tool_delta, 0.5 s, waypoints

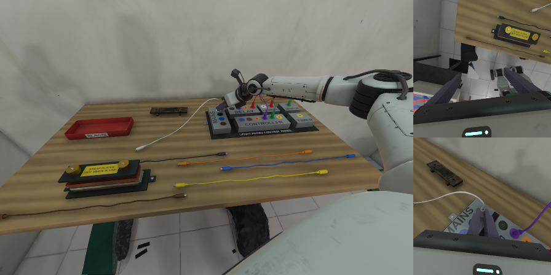R 70 382 663, -44 69 58, 80 0 60, 12. L -449 153 60, 0 100 0, 88 0 48, 128. Base. Head -29 42. Camera 439, 0 66 75, 100 0 0

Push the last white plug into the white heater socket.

R501500493500499500510 L500499500 B500500500 E502500
